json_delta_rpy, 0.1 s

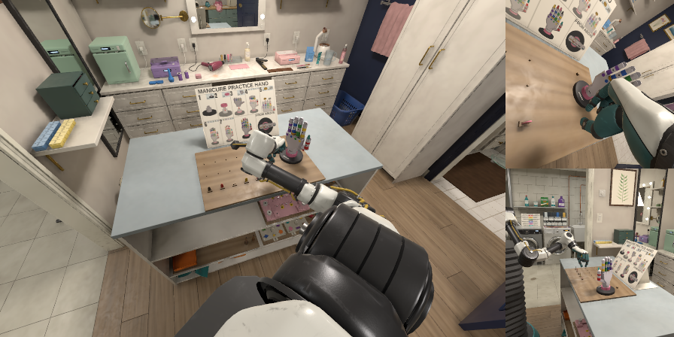R 367 -550 140, -15 -26 -96, 47 -87 16, 5, tips 16 33 124, 15 62 125, 7 43 74, -10 41 66, -22 39 60. Base. Head -48 46. Camera 55 -65 677, 45 -51 -73, -74 -67 1

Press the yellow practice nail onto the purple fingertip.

{"arm": {"position": {"x": 11.0, "y": 16.4, "z": -10.2}, "rotation": {"roll": 0.8, "pitch": -1.0, "yaw": 4.7}}}
